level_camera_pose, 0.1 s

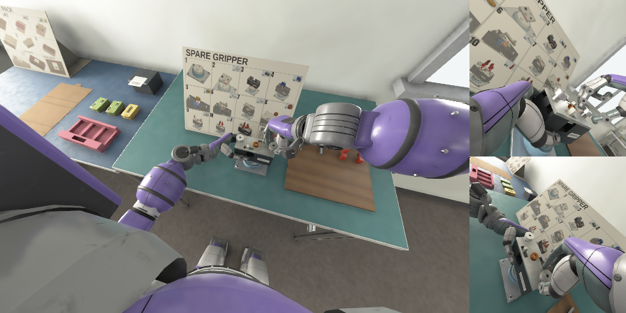R 120 413 268, 1 100 0, -40 1 92, 25, tips 16 27 124, 23 67 125, 6 67 125, -10 42 59. L 48 482 292, 94 19 -29, -29 0 -96, 50, tips 15 -14 124, 21 -79 125, 4 -79 125, -12 -79 121. Base. Head 15 61. Camera 1402, 0 87 48, 100 0 0
R530603317501600500460501592025t500500500i500500500m500500500r500500500 L512620323594519471471500404050t500500500i500500500m500500500r500500500 B500500500 E500500

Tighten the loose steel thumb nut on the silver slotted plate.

R530603317500600500427500568027t499499500i500501500m501501500r500499506 L512621323594520471471500404035t500463490i500521496m500511498r500506499
